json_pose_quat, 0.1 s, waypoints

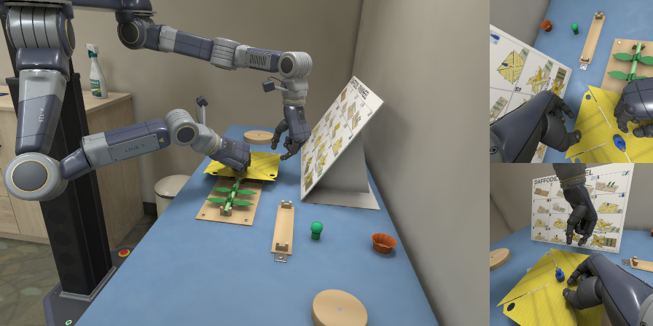R 466 -24 828, -5 67 -74, 100 8 0, 0, tips 16 35 124, 16 58 125, 6 44 74, -10 40 66, -22 39 60. L 581 1 863, -44 28 -85, -67 53 52, 14, tips 15 -26 124, 15 -67 125, 6 -43 74, -10 -40 66, -22 -39 60. Base. Camera 617 -838 1182, -14 91 -39, 99 17 3
{"right": {"position": [0.466, -0.024, 0.828], "rotation": [0.263, -0.633, -0.686, -0.245], "gripper": 0.000, "thumb": [0.016, 0.035, 0.124], "index": [0.016, 0.058, 0.125], "middle": [0.006, 0.044, 0.074], "ring": [-0.010, 0.040, 0.066], "little": [-0.022, 0.039, 0.060]}, "left": {"position": [0.581, 0.001, 0.863], "rotation": [0.140, 0.424, -0.865, -0.231], "gripper": 0.014, "thumb": [0.015, -0.026, 0.124], "index": [0.015, -0.067, 0.125], "middle": [0.006, -0.043, 0.074], "ring": [-0.010, -0.040, 0.066], "little": [-0.022, -0.039, 0.060]}, "base": [0.000, 0.000, 0.000]}

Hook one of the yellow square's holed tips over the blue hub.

{"right": {"position": [0.465, -0.025, 0.823], "rotation": [0.260, -0.633, -0.689, -0.239], "thumb": [0.015, 0.035, 0.124], "index": [0.016, 0.058, 0.126], "middle": [0.006, 0.043, 0.074], "ring": [-0.011, 0.040, 0.066]}, "left": {"position": [0.590, -0.006, 0.843], "rotation": [0.126, 0.417, -0.864, -0.253], "thumb": [0.014, -0.027, 0.125], "index": [0.015, -0.068, 0.125], "little": [-0.021, -0.039, 0.060]}}
